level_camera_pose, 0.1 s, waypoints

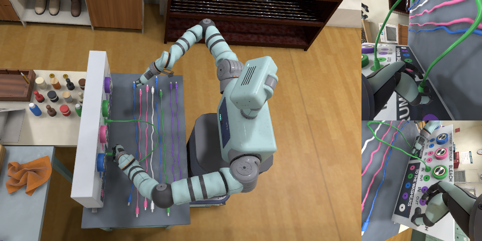R -68 1159 762, -46 82 34, -59 0 -81, 14, tips 14 21 90, 14 58 92, 6 36 62. L -182 1333 422, -58 82 -3, 5 0 -100, 13, tips 17 -21 91, 18 -55 91, 6 -37 54. Base. Camera 1382, 11 90 43, 99 -12 0
R483790441454582534441500419014t500500500i500500500m500500500 L454833356442582497505500400013t500500500i500500500m500500500 B500500500

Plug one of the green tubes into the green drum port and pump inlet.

R483790440454582533442500419014t500499500i500501500m500501499 L455833356442582498504500400014t498499499i498498501m499500507
